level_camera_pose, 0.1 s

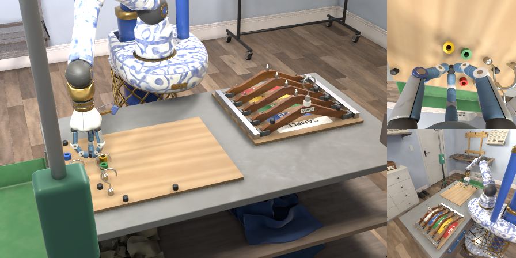R -321 862 1340, 0 100 0, 2 0 -100, 11, tips 0 -14 146, 12 6 146, -12 6 146. Base. Camera 921, -1 51 86, 100 2 0
R420716585500600500502500400011t500500500i500500500m500500500 B500500500

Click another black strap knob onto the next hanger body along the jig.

R431713592501600500507500400000t500507497i490494495m510494495
